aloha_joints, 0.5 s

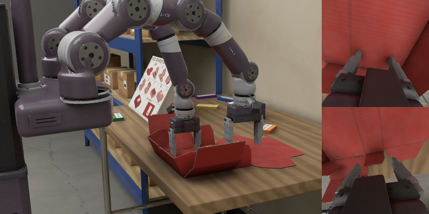R joints -7 51 32 55 0 43 -82, 547 -132 88, 0 0 -100, 100 -3 0, 92. L joints -16 50 36 76 0 18 -75, 443 75 15, 0 0 -100, -100 2 0, 81. Torso joints 779. Base. Camera -133 -1180 494, 35 91 -23, 93 -37 -3
[-0.286, 0.866, 0.623, 1.333, 0.002, 0.320, -1.304, 0.86, -0.117, 0.890, 0.553, 0.962, 0.001, 0.742, -1.429, 0.98, 0.779, 0.000, 0.000, 0.000]

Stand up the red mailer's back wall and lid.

[-0.285, 0.905, 0.625, 1.307, 0.000, 0.307, -1.298, 0.86, -0.116, 0.962, 0.561, 0.928, 0.006, 0.688, -1.452, 0.98, 0.778, 0.000, 0.000, 0.000]
